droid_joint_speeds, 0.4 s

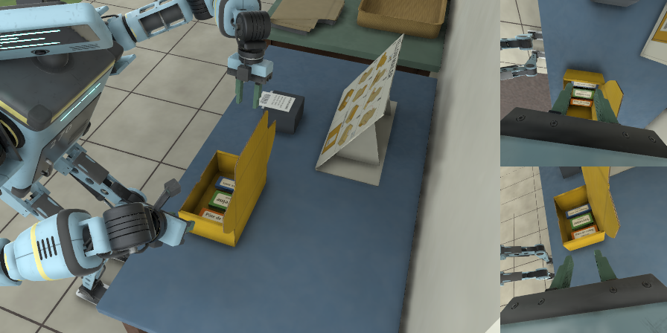R joints 126 51 -79 83 124 -79 -51, 585 -220 988, 3 66 -75, 100 -8 -3, 40. L joints 145 37 -96 82 -66 92 -49, 576 196 1009, 0 -19 -98, 100 -8 1, 40. Torso joints 320. Base. Camera 937 -680 1755, -26 63 -73, 93 37 -1

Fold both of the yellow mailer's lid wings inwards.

[-0.01, -0.46, 0.08, -0.81, 0.02, -0.27, -0.48, 0.64, -0.09, -0.46, 0.02, -0.89, -0.02, 0.12, -0.21, 0.63, 0.000, 0.000, 0.000, 0.000]
